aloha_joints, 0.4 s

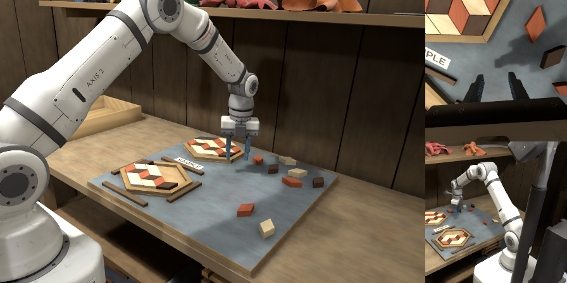R joints 5 46 82 0 52 -41, 686 -52 77, 0 0 -100, 59 -81 0, 44. Torso joints 533. Base. Camera -115 -536 495, 75 55 -37, 60 -80 4
[0.085, 0.795, 1.434, 0.006, 0.914, -0.720, 0.40, 0.533, 0.000, 0.000, 0.000]

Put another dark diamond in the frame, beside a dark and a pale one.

[0.173, 0.988, 1.055, 0.003, 1.093, -0.651, 0.40, 0.533, 0.000, 0.000, 0.000]
